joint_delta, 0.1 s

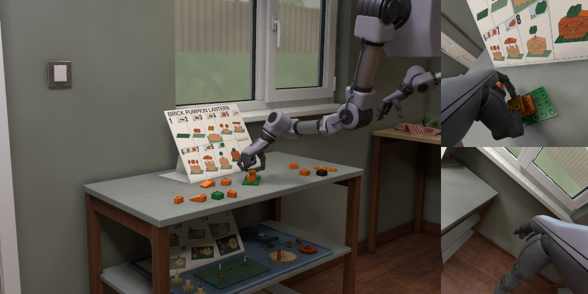R joints -41 68 124 17 -40 54, 364 -428 198, 0 0 -100, 100 0 0, 96, tips 15 -12 123, 26 105 124, 5 106 125, -16 106 122, -40 102 103. L joints 9 -6 71 -37 -62 64, 501 294 35, -4 -3 -100, -62 -78 5, 14, tips 15 -26 109, 23 -66 109, 5 -44 63, -12 -42 56, -28 -39 51. Torso joints 657. Base. Camera -833 1570 477, 75 -63 -18, -64 -77 0

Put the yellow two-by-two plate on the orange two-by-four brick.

L500501491498507506486t503480491i499519490m500500500r500500500l500500500 B500500500
